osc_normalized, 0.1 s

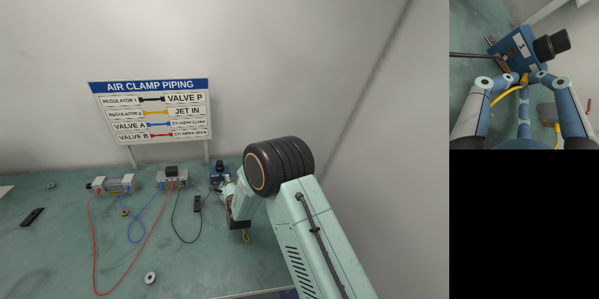R 615 118 897, 96 4 -29, 18 -86 48, 19, tips 0 -18 146, 15 7 145, -15 9 146. Base. Head -7 38. Camera 59 199 1522, 79 -10 -61, -13 -99 0

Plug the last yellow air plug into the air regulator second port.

[-0.019, -0.001, -0.003, 0.007, -0.005, -0.011, 0.63, 0.000, 0.000, 0.000, 0.000, 0.000, 0.000, 0.000, 0.000, 0.000, 0.000, 0.000, 0.000, 0.000, 0.000]
